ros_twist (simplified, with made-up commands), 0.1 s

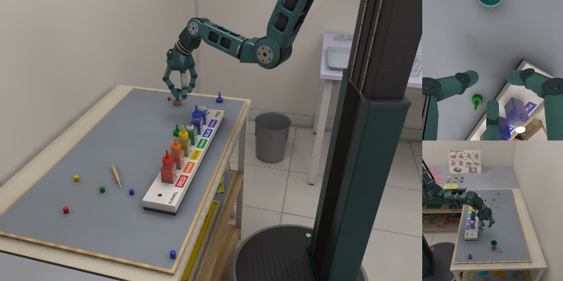R 444 -244 121, 0 0 -100, -96 29 0, 44, tips 0 -30 152, 26 15 152, -26 15 152. Base. Camera 350 1000 706, 0 -84 -54, -100 1 -1

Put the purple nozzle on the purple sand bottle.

twist: {linear: {x: -0.173, y: -0.230, z: -0.046}, angular: {x: 0.06, y: -0.02, z: -0.67}}
gripper: {position: 0.044}
thumb: {thumb_x: 0.000, thumb_y: 0.000, thumb_z: 0.000}
index: {index_x: 0.000, index_y: 0.000, index_z: 0.000}
middle: {middle_x: 0.000, middle_y: 0.000, middle_z: 0.000}
cmd_vel: {linear: {x: 0.000, y: 0.000}, angular: {z: 0.00}}
